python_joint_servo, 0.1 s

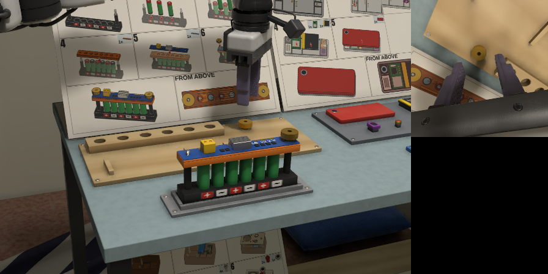R joints -39 95 89 59 87 93 34, 892 103 77, 0 0 -100, -82 -58 0, 42. Torso joints 616. Base. Camera 297 -695 438, 49 77 -41, 85 -53 1
arm.servo_j([-0.672, 1.651, 1.547, 1.028, 1.518, 1.630, 0.596])
arm.gripper.move(0.042)
torso.move(0.616)
base.move(0.000, 0.000, 0.000)

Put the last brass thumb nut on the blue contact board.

arm.servo_j([-0.675, 1.652, 1.548, 1.028, 1.520, 1.627, 0.573])
base.move(0.000, 0.000, -0.001)
